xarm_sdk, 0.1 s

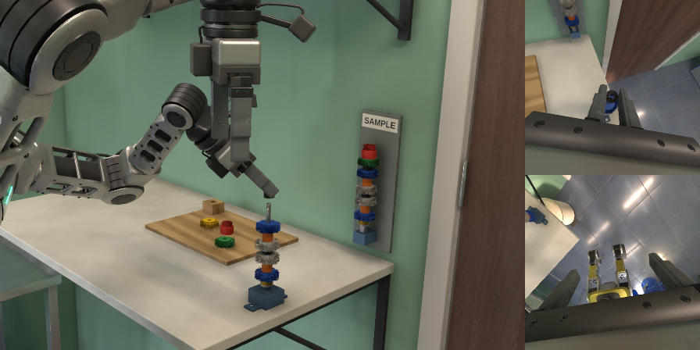R 382 -128 1226, 0 0 -100, 0 -100 0, 110. L 520 192 1063, 71 0 -71, -1 -100 0, 19. Base. Camera 225 -895 1402, 24 93 -27, 97 -25 3
right.set_servo_cartesian([382.2, -128.3, 1226.1, -180.0, 0.0, 0.0])
right.set_gripper_position(850)
left.set_servo_cartesian([520.5, 192.3, 1063.1, -179.8, -45.1, -0.7])
left.set_gripper_position(146)
base.move(0.0, 0.0, 0.0)

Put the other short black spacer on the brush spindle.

right.set_servo_cartesian([382.3, -128.4, 1226.1, -180.0, 0.0, 0.0])
left.set_servo_cartesian([520.5, 193.3, 1058.1, -179.8, -45.1, -0.6])
left.set_gripper_position(4)
base.move(0.2, 0.0, 0.0)
